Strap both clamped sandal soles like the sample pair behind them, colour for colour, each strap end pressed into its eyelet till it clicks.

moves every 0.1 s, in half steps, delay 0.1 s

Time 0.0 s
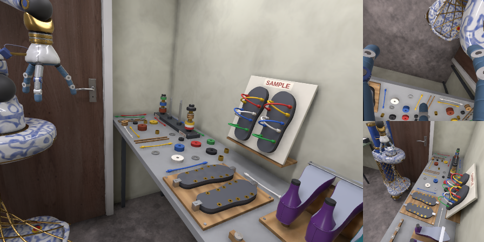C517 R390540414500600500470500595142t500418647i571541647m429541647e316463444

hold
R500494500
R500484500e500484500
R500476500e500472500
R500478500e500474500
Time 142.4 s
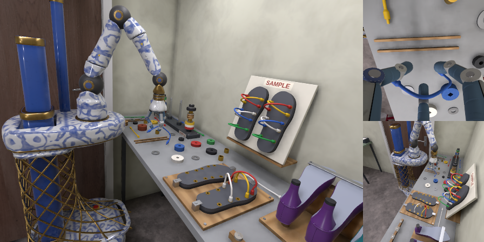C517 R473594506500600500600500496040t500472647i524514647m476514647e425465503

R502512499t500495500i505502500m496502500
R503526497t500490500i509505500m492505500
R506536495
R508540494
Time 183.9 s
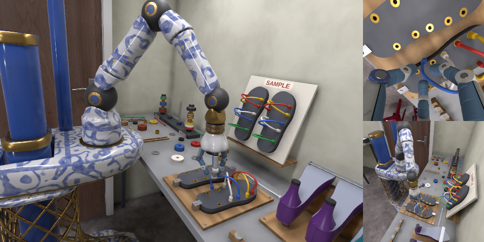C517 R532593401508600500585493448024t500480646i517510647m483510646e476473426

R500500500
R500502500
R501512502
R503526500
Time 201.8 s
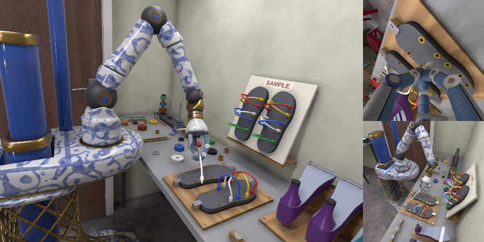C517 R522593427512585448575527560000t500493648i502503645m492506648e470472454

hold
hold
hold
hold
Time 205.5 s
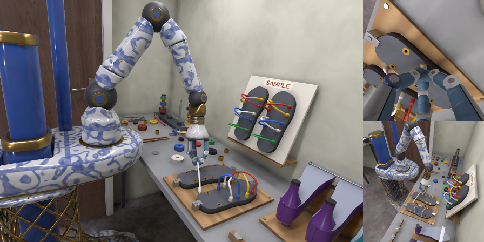C517 R521600430507596472574514566000t500494647i501503644m492505648e473472443

R502508493521500506500t500520485i481487482m527484477
R504508489526500507500t500500496i503499498m505497494
R505508488528500506500t500491499i513506502m495503499
R507506486528500506500t500490500i515507503m494505500
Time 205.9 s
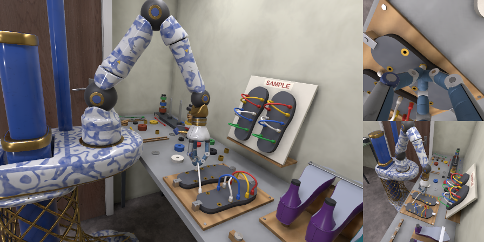C517 R522600429503599485573508567000t500492645i502503643m491504646e474471435

R506504485526500507500t500491502i512505504m494505501
R505502491517500505500i505502502
R502498496t500500501i500500501m499500501
R500498500503500500500i499500500m501499500
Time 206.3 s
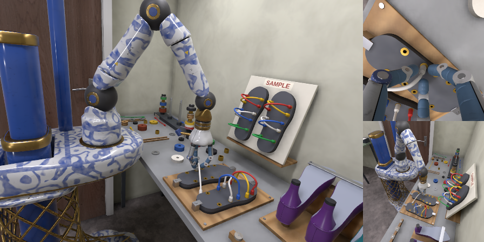C517 R523601428500600499573501568019t500482647i515508647m485509646e475472424

Rt500502500
hold
Rt500504500i497498500m503499500
R501500494t500506500i495497500m504498500
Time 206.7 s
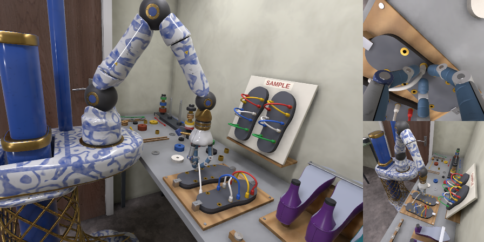C517 R523600428500600500573500568016t500484647i514508647m486508647e475472423

R502500490t500506500m504498500
Rt500502500i498499500
Rt500507497i492495496m507496496
R498504504t500501499i498499500m502499500
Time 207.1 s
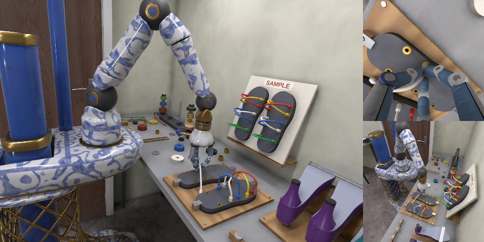C517 R523600426500600500573500568007t500489647i510506647m490506647e475472423

R498508507m502499500
R498514507t500501500
R499520506i501500501m502498500
R498522504m503498500
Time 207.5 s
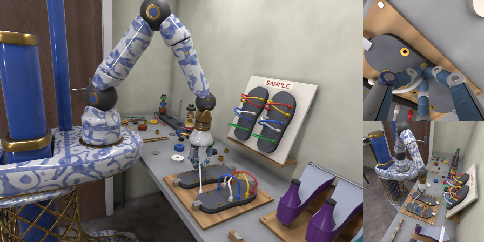C517 R523601427500600500573500568004t500490647i507504646m490506647e475473423

R500524503i502501501
R500524503i503501502m504498499
hold
Rt500502499m505497498
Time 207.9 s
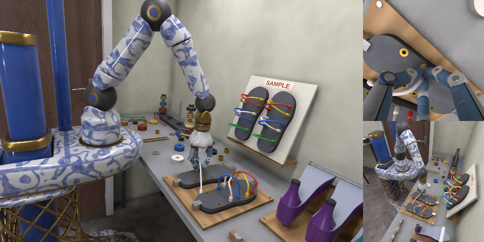C517 R523602427500600500574500568004t500490647i507504645m490506648e476473423

Rt500503500i504501503
Rm506497498
R498526501t500502500i503501502
R500530503t500505498i497498499m509495496
Rt500506497i495496498m510494495
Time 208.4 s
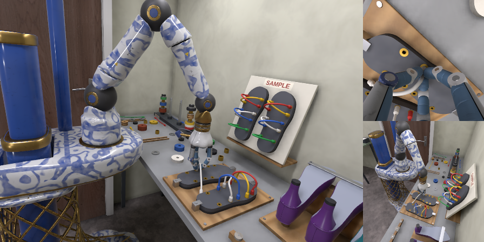C517 R523602427500600500574500568004t500490647i507505645m490506648e476473423

Ri495496498
hold
hold
R498532501
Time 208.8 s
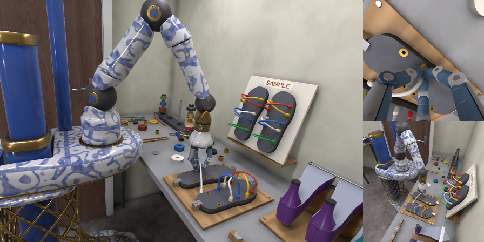C517 R523602427501600500574500568004t500490646i507504644m490506647e476473423

R498534501
R500534503
hold
hold
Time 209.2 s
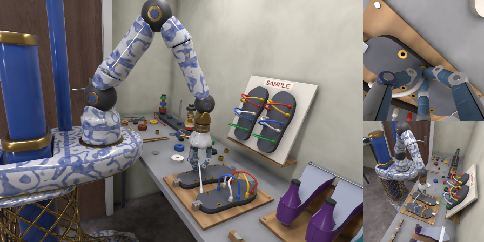C517 R522603428500600500573500568004t500489646i508504645m490506647e477474424

hold
hold
hold
R502526499
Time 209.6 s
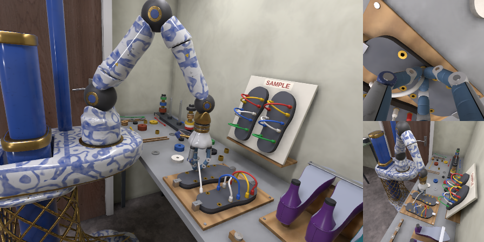C517 R522603428500600499574500568004t500489646i508504645m491506647e477474424

R502512499t500505498i496498498m507496496
R502494499500500500500t500499499i502501500m501499498
R502470496499498498500t500493500i507505501m494503499
R502444490497492500500t500491500i508505501m492504500
